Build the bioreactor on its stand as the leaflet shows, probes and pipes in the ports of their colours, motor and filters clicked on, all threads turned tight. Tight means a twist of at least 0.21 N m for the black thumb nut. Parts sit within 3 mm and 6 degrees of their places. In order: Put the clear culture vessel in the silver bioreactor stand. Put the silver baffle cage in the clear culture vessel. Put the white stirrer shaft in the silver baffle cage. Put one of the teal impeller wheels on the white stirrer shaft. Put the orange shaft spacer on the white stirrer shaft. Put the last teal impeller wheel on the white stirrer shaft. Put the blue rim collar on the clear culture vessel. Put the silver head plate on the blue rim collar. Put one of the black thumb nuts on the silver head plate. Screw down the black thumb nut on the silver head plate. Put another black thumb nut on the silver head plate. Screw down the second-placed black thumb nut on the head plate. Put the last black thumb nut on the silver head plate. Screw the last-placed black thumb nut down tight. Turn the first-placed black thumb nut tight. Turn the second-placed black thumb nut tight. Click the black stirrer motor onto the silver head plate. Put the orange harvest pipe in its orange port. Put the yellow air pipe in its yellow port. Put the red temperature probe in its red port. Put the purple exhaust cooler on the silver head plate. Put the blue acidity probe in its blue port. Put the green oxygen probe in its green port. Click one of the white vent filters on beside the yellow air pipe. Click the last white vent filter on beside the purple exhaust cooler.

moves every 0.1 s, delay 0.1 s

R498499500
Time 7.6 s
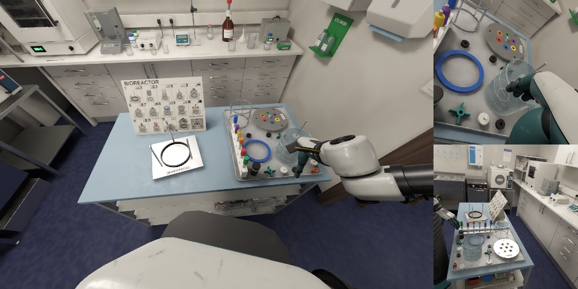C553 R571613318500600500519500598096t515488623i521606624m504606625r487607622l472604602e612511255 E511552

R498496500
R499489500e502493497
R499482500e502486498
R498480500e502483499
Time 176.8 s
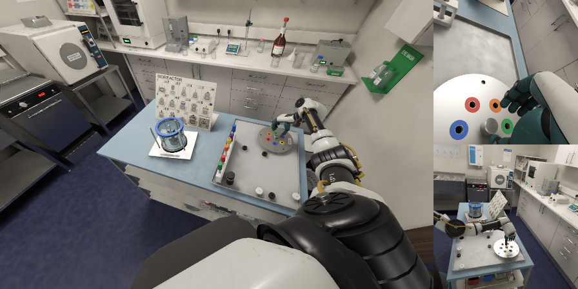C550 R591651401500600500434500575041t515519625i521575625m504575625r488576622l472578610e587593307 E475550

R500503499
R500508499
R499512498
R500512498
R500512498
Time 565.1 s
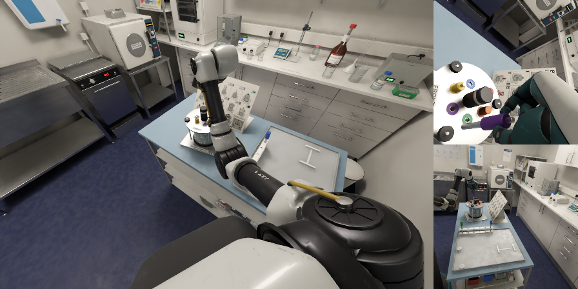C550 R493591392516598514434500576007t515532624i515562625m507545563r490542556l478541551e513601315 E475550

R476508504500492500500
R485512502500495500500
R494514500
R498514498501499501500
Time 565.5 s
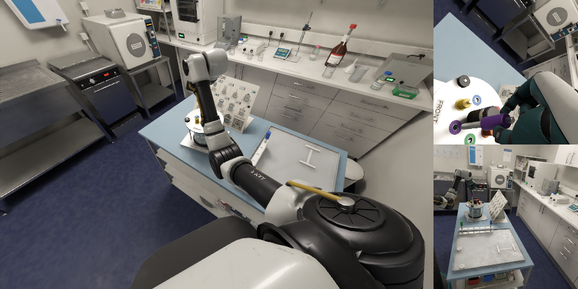C550 R485596394515598515427501569007t515532624i515562625m507545563r490542556l478541551e508599315 E475550

R499510498
R500505498
hold
hold
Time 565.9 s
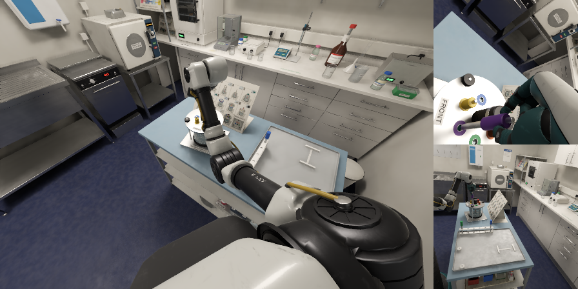C550 R485600394514598516427499568007t515532624i515562625m507545563r490542556l478541551e509602313 E475550

hold
hold
hold
R500497497
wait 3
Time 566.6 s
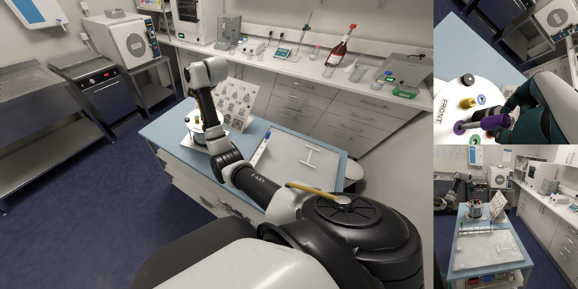C550 R485600394514598516427499568007t515532624i515562625m507545563r490542556l478541551e509602312 E475550

R499499498
R500501497501500500500
R500503496
R500504496
R499503498
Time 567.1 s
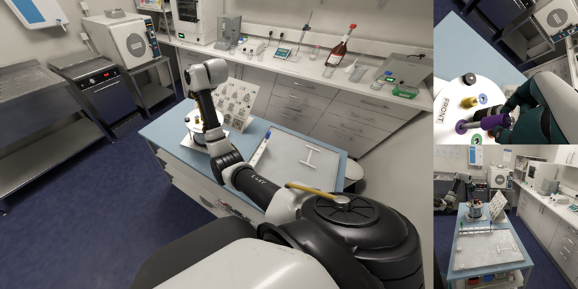C550 R485601393514598517427499568007t515532624i515562625m507545563r490542556l478541551e510604312 E475550

R499502499
R499503499
R500503498
R500504498
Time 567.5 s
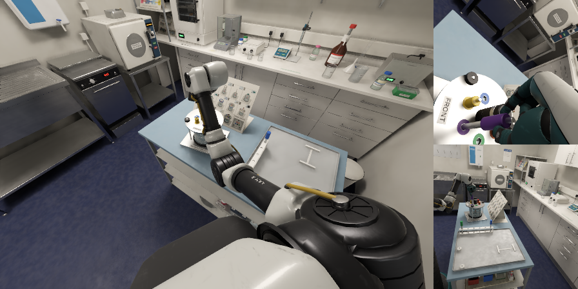C550 R485603393514598517427499568007t515532624i515562625m507545563r490542556l478541551e510605311 E475550

R500503498
R499502498
hold
hold
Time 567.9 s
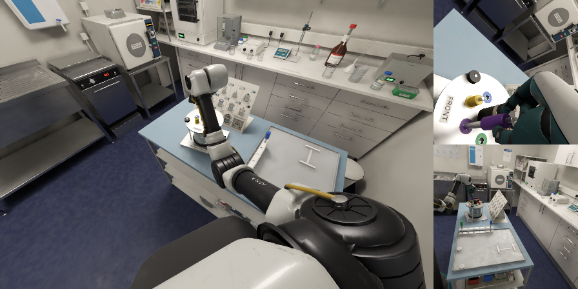C550 R485605393514598517427499568007t515532624i515562625m507545563r490542556l478541551e510606310 E475550

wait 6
R500504499
R500509499
R500515499
R499517499
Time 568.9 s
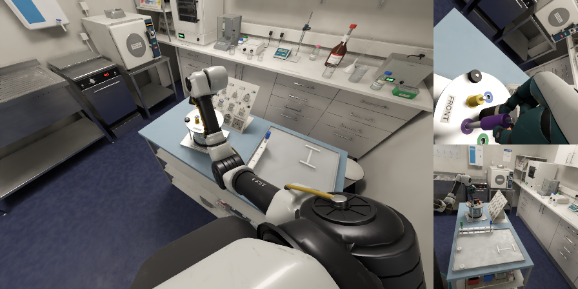C550 R485607393514598517427499568007t515532624i515562625m507545563r490542556l478541551e511607309 E475550

R499518498501500500500
R499516498
R500514498
R500511499
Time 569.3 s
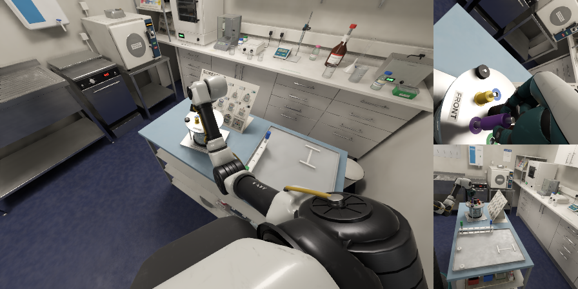C550 R485614393514598517427498568007t515532624i515562625m507545563r490542556l478541551e512610306 E475550

R500509499
R499506499
hold
hold
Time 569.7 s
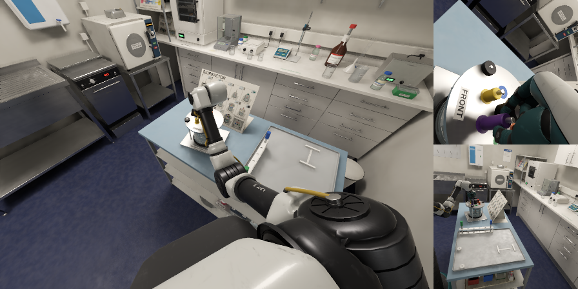C550 R485619393514598517427498568007t515532624i515562625m507545563r490542556l478541551e513612305 E475550

hold
Rt502510497i502490497r500501500
Rt500503499i500497499r500501500
Rt500499500i500501500r500499500
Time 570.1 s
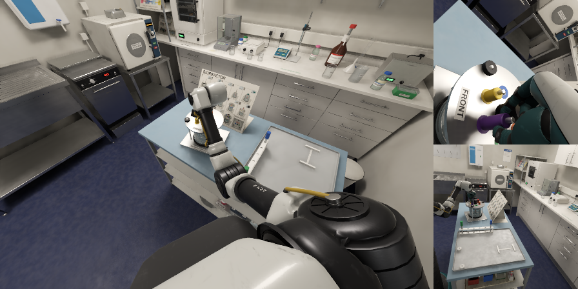C550 R485619393514597517427498568007t515532624i516562625m507545563r490543556l478541551e513612304 E475550

Rt500497500i500503500r500499500
Rt500496500i500504500
hold
Rm500499504r500499502l500499501
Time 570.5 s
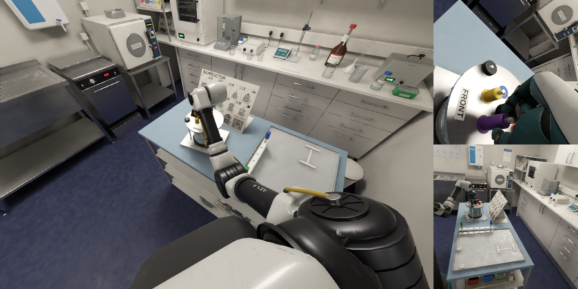C550 R485619393514597517427498568013t515528624i516566625m507545563r490542556l478541551e513612305 E475550

Rt500499500m500500506r500499506l501498505
Rm500500506r500499506l500499504
Rm500500502l500499503
Rm500500502r500500502l500500502
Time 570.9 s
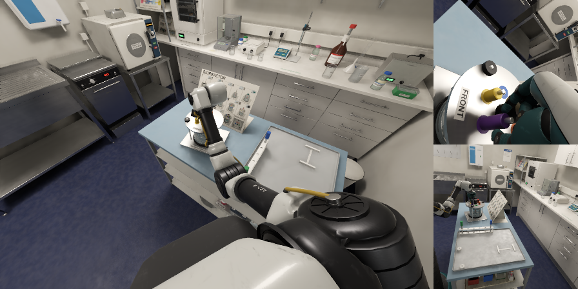C550 R485619393514597517427498568014t515527624i515568625m507544569r490541562l478540555e513612305 E475550

Rm500500502r500500502
Rt500499500r500500502l501500502
Rm499500502r500500502
R500493498m499500502r500500502l500500502
R500481498m500500502l500500502
R503469499500502501500t500496500i499504500m500500502
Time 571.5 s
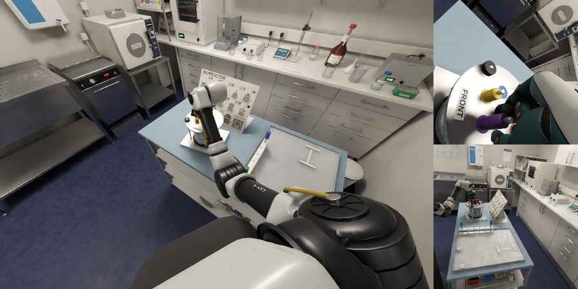C550 R485618393514598517427498568015t515526624i515568625m506544572r490541565l478539558e513612305 E475550

R510461498499505501500
R526471496498512501500i500503500
R546491495498521502500i500501500
R559509494497527503500
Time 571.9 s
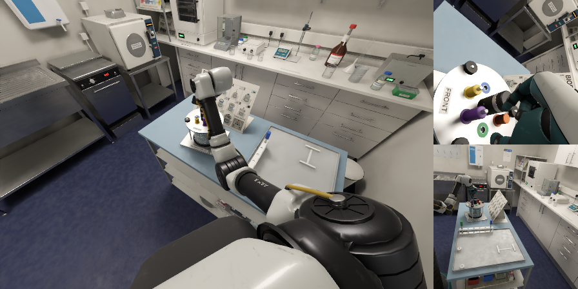C550 R492606393514598514435498576021t515522624i515571625m506544574r490541566l478539559e514608309 E475550

R564515493497529504500
R563515493497529504500
R563515493498529504500
R562515493499529504500
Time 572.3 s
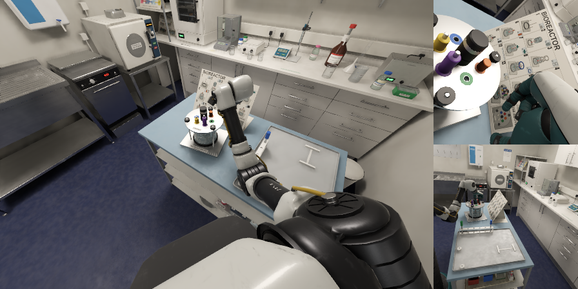C550 R518613390512599505471499596021t515522624i515571625m506544574r490541566l478539559e532615307 E475550

R562515493499529504500
R560514493499529504500
R559514493500528504500
R554513493500525504500
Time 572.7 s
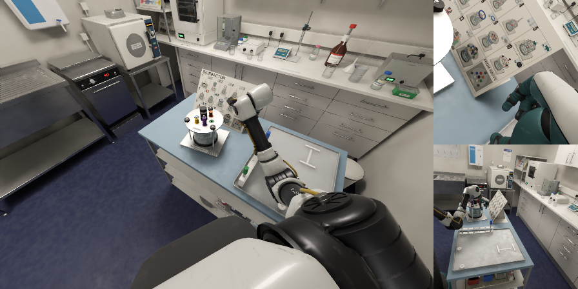C550 R542619388506600500511499599021t515522624i515571625m506544574r490541566l478539559e556617302 E475550

R549511493501523504500
R541508494501520503500
R534507495501516502500
R526506496500513502500
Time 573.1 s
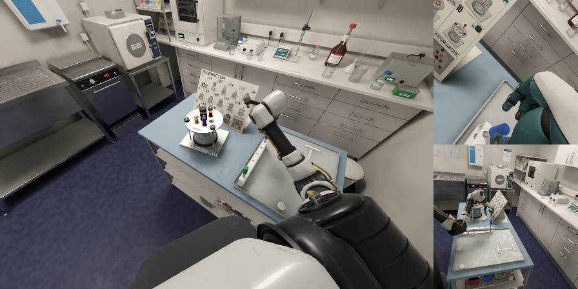C550 R561624386501600500540500591021t515522624i515571625m506544574r490541566l478539559e578612296 E475550

R521504497500510501500
R513502498500506501500
R506500499501503500500
hold
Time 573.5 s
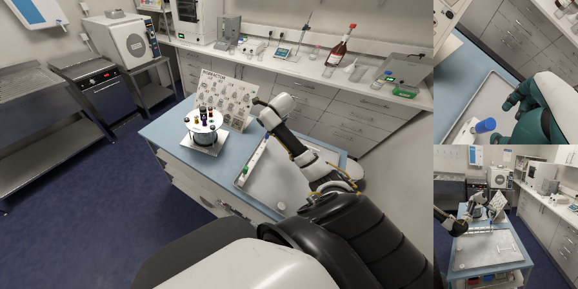C550 R569627385499600500551501586021t515522624i515571625m506544574r490541566l478539559e587606294 E475550

hold
hold
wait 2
R499499500
R498499500
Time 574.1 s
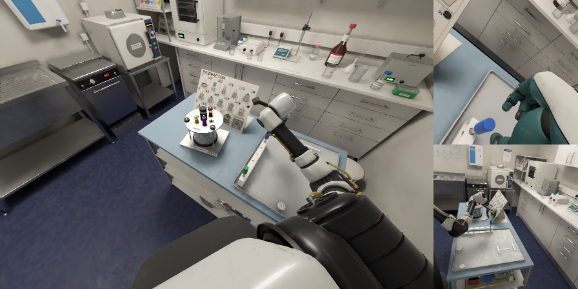C550 R569626385499600501552500586021t515522624i515571625m506544574r490541566l478539559e588606293 E475550

R498499500
hold
hold
R499504500
R498511500499500499500
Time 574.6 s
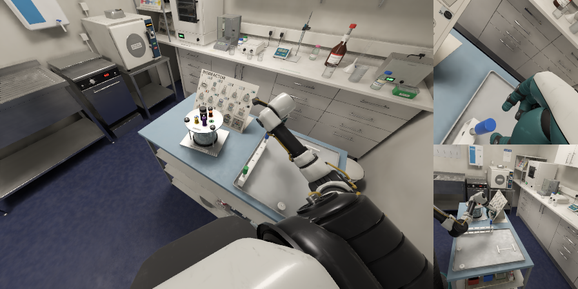C550 R569627385499600501552500586021t515522624i515571625m506544574r490541566l478539559e587607293 E475550

R498515500
R498515500
R499514499
R499512499
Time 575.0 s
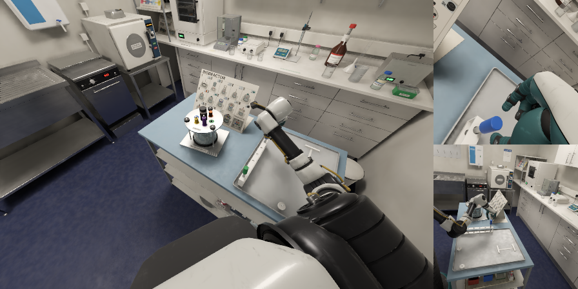C550 R569632385500600499552500586021t515522624i515571625m506544574r490541566l478539559e584610292 E475550

R499509499
R499506499
hold
hold
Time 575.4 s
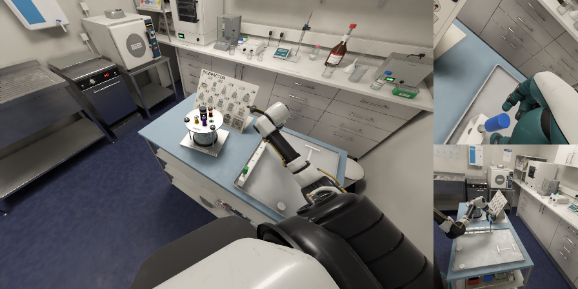C550 R569637385500600500552500586021t515522624i515571625m506544574r490541566l478539559e583612291 E475550

hold
Rt500504500i500495500
hold
Ri500495500
Rt500503501i500495500
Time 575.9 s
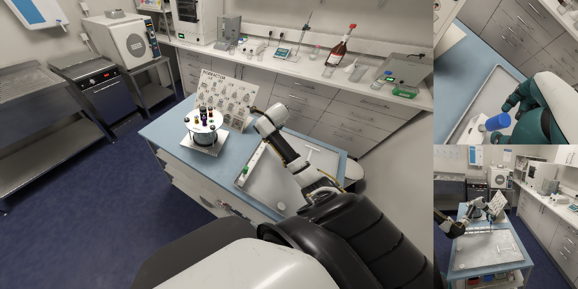C550 R569637385500600500552500586016t515525624i515568626m506544574r490541566l478539559e583612291 E475550

Rt500503501i500495500
Rt500504500i500494500
Rt500506500i500494500
Rt500503500i500496500
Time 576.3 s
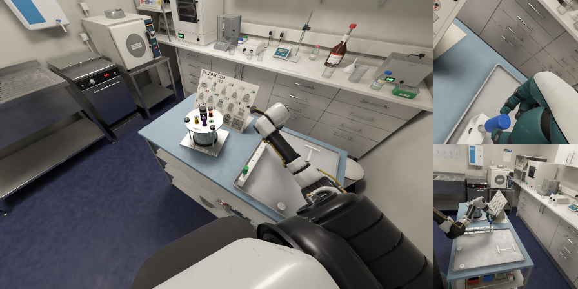C550 R569637385500600500552500586010t515528625i515563626m506544574r490541566l478539559e583612291 E475550

Rt501506498i501494498
Rt501511497i502489496m500500497r500500497l501500498
Rt501516495i502486494
Rm500500497r500500497l501500497
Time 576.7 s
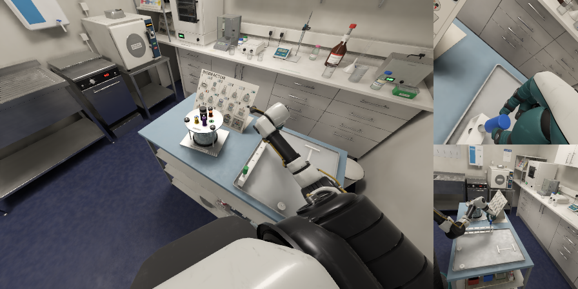C550 R569637385500600500552500586008t515529625i516560626m506544573r490541565l479539559e583612291 E475550

Rt501516495i502486495m500500497r500500497
Rm500500497l501500498
Rm500500497r500500497l500500498
hold
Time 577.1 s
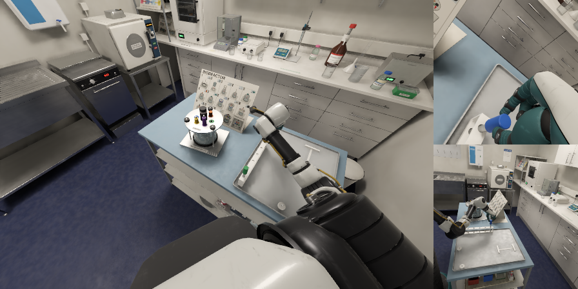C550 R569637385500600500552500586007t515530624i515561625m506544569r490540561l479539556e583612291 E475550

Rm500500497r500501497l500500498
R499497499
R499487499m500500497r500501497l500501498
R499475499
